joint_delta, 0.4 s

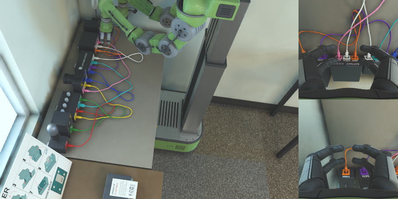R joints 10 -8 31 93 113 156 13, 444 -263 74, 0 0 -100, 0 100 0, 17, tips 18 -17 131, 18 17 130, -18 17 131, -18 -16 131. L joints -33 20 26 65 124 143 66, 505 -79 108, 0 -1 -100, 1 100 -1, 52, tips 19 34 133, 18 -34 133, -18 -34 133, -18 34 133. Torso joints 707. Base. Camera 204 1159 1337, 0 -57 -82, -99 -11 8

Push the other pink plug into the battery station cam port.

R500501499500500499500501t500500500i500500500m500499500r500499499 L617310645586417601300501t500501500i500500500m500500500r500501500 B500500500
